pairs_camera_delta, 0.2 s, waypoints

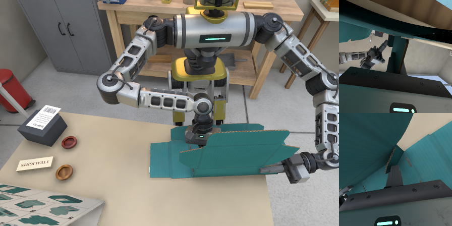R 120 166 686, 9 93 35, -93 -5 37, 0. L 315 187 660, -98 16 9, 6 77 -64, 2. Base. Camera 681, -1 -65 -76

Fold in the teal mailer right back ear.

R: position x=+13 y=+13 z=-13 rotation rx=-3.8 ry=-0.3 rz=+2.5 | L: position x=-1 y=+2 z=+2 rotation rx=+0.0 ry=+0.1 rz=-0.2 grip=-2 | base forward=+0 left=+0 turn_left=+0.0
